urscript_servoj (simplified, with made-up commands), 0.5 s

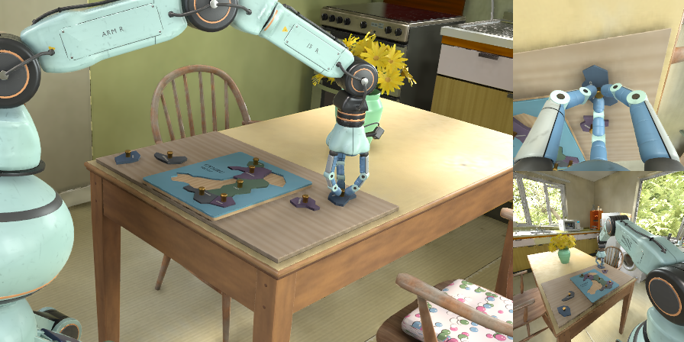R joints 36 57 54 7 60 99, 511 -395 37, 1 0 -100, -75 -67 0, 9, tips 0 -12 146, 11 6 146, -11 7 147. Torso joints 188. Base. Camera -706 -1003 598, 76 53 -37, 59 -81 6
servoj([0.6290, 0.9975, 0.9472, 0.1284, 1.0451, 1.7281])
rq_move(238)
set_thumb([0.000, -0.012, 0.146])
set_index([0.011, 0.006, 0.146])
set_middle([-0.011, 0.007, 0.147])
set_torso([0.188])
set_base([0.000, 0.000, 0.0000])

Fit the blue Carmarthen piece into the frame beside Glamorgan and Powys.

servoj([0.6302, 0.9457, 0.9908, 0.1285, 1.0533, 1.7018])
rq_move(255)
set_thumb([0.000, -0.001, 0.141])
set_index([-0.003, -0.002, 0.137])
set_middle([0.003, -0.002, 0.138])
